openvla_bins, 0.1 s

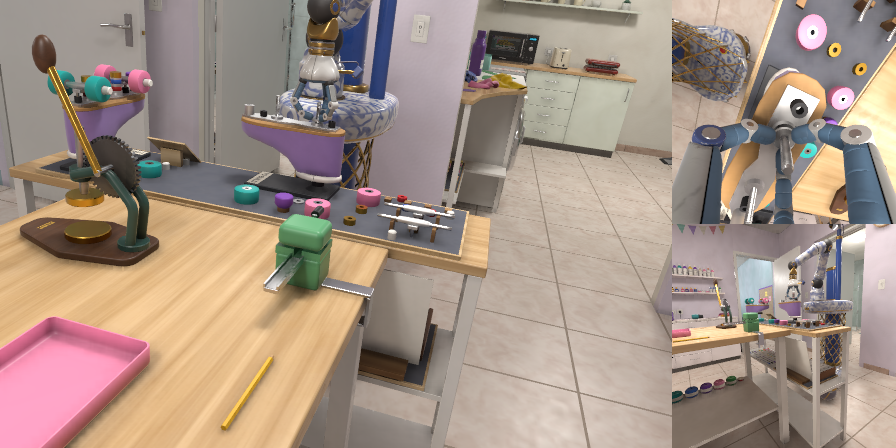R -45 -248 1278, -7 94 34, -37 29 -88, 20, tips 0 -19 132, 16 9 133, -15 8 133. Base. Camera 1246, 10 -92 -39

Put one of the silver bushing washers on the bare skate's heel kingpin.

128 130 129 128 128 128 9 128 128 128 128 128 128 128 128 128 128 128 128
